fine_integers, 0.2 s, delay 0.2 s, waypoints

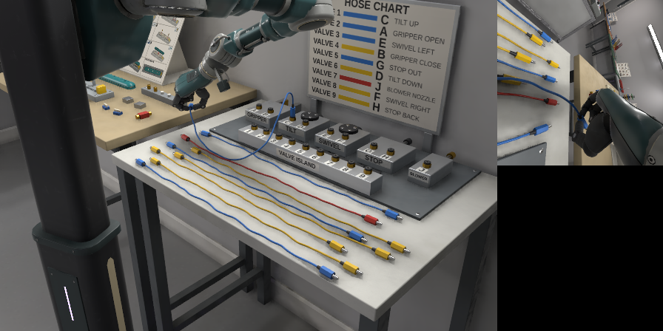R 491 106 73, 37 23 -90, -55 83 -1, 1, tips 18 35 106, 18 58 107, 6 45 62, -10 42 56, -22 42 50. Base. Camera -656 -643 600, 79 39 -46, 43 -90 -2
49136,10574,7312,-7849,25875,1674,125,1801,3538,10562,1848,5820,10715,648,4505,6238,-1010,4250,5568,-2189,4160,5048,0,0,0

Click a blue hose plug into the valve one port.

48825,9589,9780,-6478,28343,625,0,1870,4648,9913,2088,4675,10068,649,4412,6316,-1009,4349,5541,-2135,4133,5036,0,-7,-8
